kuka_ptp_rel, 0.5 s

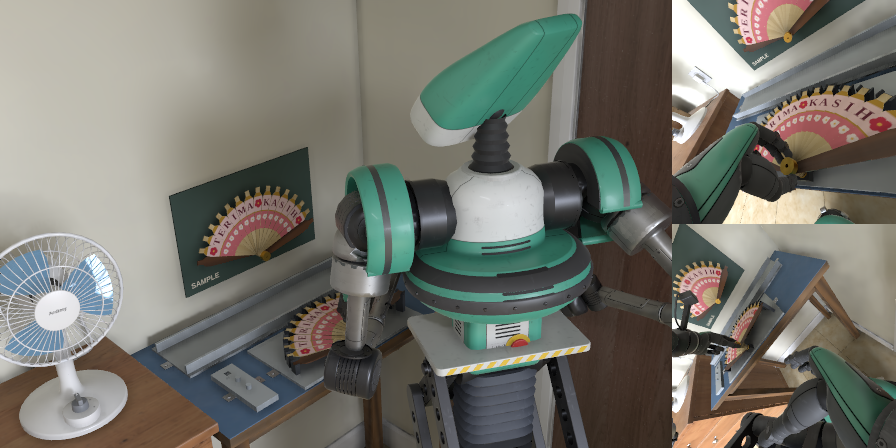R joints -55 24 5 134 80 -49 25, 181 -85 108, -17 96 -23, 85 2 -53, 96, tips 15 -12 123, 21 106 124, 4 106 125, -13 107 122, -28 104 102. L joints -6 11 -29 123 -33 -108 80, 341 176 76, 0 0 -100, -50 -87 0, 21, tips 15 -29 125, 24 -65 126, 6 -65 126, -10 -40 66, -21 -39 59. Torso joints 338. Base. Camera -1118 473 1015, 89 -16 -42, -20 -98 -6

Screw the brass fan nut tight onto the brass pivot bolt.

R: PTP_REL {A1 0.03, A2 0.01, A3 0.03, A4 -0.03, A5 0.05, A6 -0.03, A7 -0.01}
L: PTP_REL {A1 0.17, A2 0.03, A3 -0.21, A4 -0.19, A5 -0.06, A6 -0.03, A7 -0.35}
L: GRIP(3.0)
L: SET_thumb({thumb_x 1.5, thumb_y -15.3, thumb_z -5.6})
L: SET_index({index_x -1.3, index_y 6.2, index_z -2.0})
L: SET_middle({middle_x 0.0, middle_y 6.0, middle_z -2.9})
L: SET_ring({ring_x 0.0, ring_y 0.1, ring_z -2.9})
L: SET_little({little_x 0.2, little_y 0.0, little_z -3.1})
